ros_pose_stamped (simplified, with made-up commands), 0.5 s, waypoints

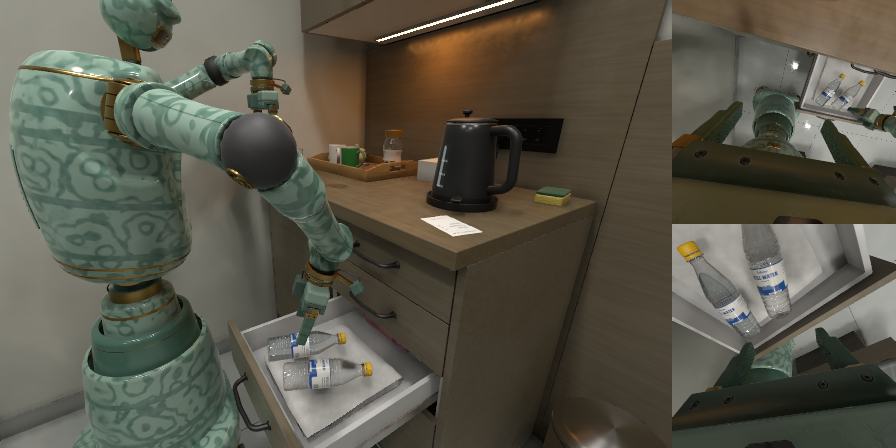R 308 -385 225, -29 16 -94, -45 -89 -2, 85. L 411 20 614, 0 0 -100, 0 -100 0, 110. Camera 63 -912 664, 51 79 -33, 84 -54 -1
right_pose: {position: {x: 0.3080, y: -0.3854, z: 0.2249}, orientation: {x: -0.960, y: 0.226, z: 0.159, w: 0.046}}
right_gripper: {position: 0.0846}
left_pose: {position: {x: 0.4112, y: 0.0196, z: 0.6140}, orientation: {x: 1.000, y: 0.002, z: 0.000, w: 0.001}}
left_gripper: {position: 0.1100}

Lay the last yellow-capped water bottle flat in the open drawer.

right_pose: {position: {x: 0.3025, y: -0.3848, z: 0.2354}, orientation: {x: -0.960, y: 0.222, z: 0.161, w: 0.046}}
left_pose: {position: {x: 0.4109, y: 0.0200, z: 0.6139}, orientation: {x: 1.000, y: 0.001, z: 0.000, w: 0.001}}
